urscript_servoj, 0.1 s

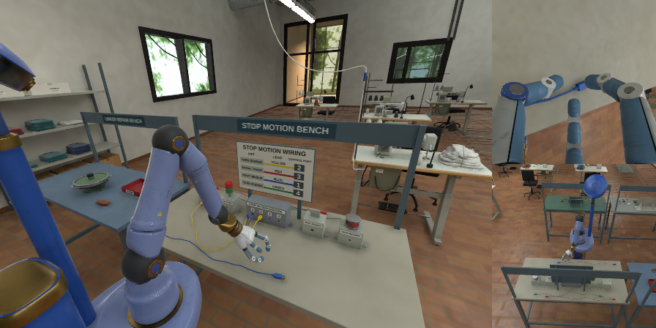R joints 9 21 -9 144 59 -26 41, 400 -218 946, 31 -54 -78, -55 -77 31, 32, tips 0 -24 147, 21 12 147, -21 12 147. Torso joints 580. Base. Camera -237 -474 1604, 84 40 -37, 42 -91 -5
servoj([0.1502, 0.3585, -0.1655, 2.5107, 1.0377, -0.4519, 0.7092])
rq_move(197)
set_thumb([0.000, -0.024, 0.147])
set_index([0.021, 0.012, 0.147])
set_middle([-0.021, 0.012, 0.147])
set_torso([0.580])
set_base([0.000, 0.000, 0.0000])

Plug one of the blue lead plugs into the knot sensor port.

servoj([0.1932, 0.4562, -0.1617, 2.4937, 0.9820, -0.5592, 0.8554])
set_index([0.021, 0.012, 0.146])
set_middle([-0.021, 0.012, 0.146])
set_base([0.000, 0.000, -0.0002])
